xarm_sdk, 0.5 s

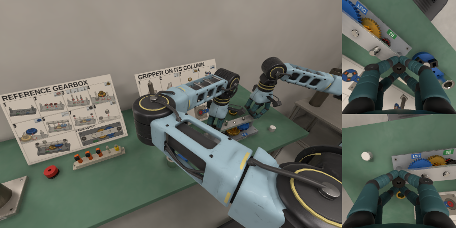R 439 -148 102, 0 0 -100, 12 99 0, 0, tips 19 -7 131, 19 6 131, -19 7 131, -19 -7 130. L 440 65 103, 0 0 -100, -63 78 0, 0, tips 19 6 131, 19 -7 131, -19 -6 132, -19 7 132. Base. Camera 71 406 588, 70 -27 -66, -38 -93 -3
right.set_servo_cartesian([439.1, -148.1, 102.3, -179.9, 0.0, 173.3])
right.set_gripper_position(0)
right.move_thumb(18.8, -7.3, 131.0)
right.move_index(18.6, 6.1, 130.6)
right.move_middle(-18.6, 6.8, 130.8)
right.move_ring(-18.6, -7.2, 130.5)
left.set_servo_cartesian([440.3, 65.3, 102.5, -179.8, 0.1, -140.9])
left.set_gripper_position(0)
left.move_thumb(19.2, 6.4, 130.9)
left.move_index(18.6, -7.4, 131.1)
left.move_middle(-18.6, -6.0, 131.5)
left.move_ring(-18.6, 7.2, 131.6)
base.move(0.0, 0.0, 0.0)

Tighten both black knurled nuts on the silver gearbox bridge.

right.set_servo_cartesian([439.5, -147.7, 102.6, -179.9, -0.1, 166.2])
right.set_gripper_position(141)
right.move_thumb(18.9, -16.9, 130.8)
right.move_index(18.6, 16.9, 131.2)
right.move_middle(-18.6, 17.0, 130.7)
right.move_ring(-18.6, -16.8, 131.3)
left.set_servo_cartesian([439.8, 65.1, 102.2, -179.8, 0.0, -148.0])
left.set_gripper_position(137)
left.move_thumb(18.4, 16.5, 130.8)
left.move_index(18.6, -16.8, 130.9)
left.move_middle(-18.6, -17.1, 130.8)
left.move_ring(-18.6, 16.8, 131.0)
base.move(0.1, 0.2, 0.0)
